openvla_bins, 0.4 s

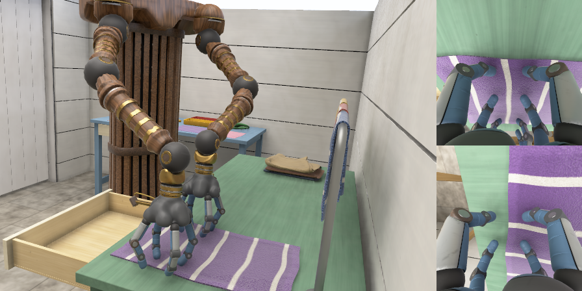R -149 311 928, -12 99 6, 89 8 45, 85, tips 0 -52 179, 51 0 178, 0 52 179, -52 0 179. L -71 269 1141, -13 99 6, 89 9 45, 84, tips 0 52 179, 51 0 178, 0 -52 179, -52 0 179. Base. Camera 1343, 7 -97 -22

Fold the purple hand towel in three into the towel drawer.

129 128 129 128 128 128 100 128 132 127 122 127 127 128 122 126 134 128 127 128 128 129 128 128 128 95 128 123 127 122 127 127 128 134 127 133 128 127 128 128 128
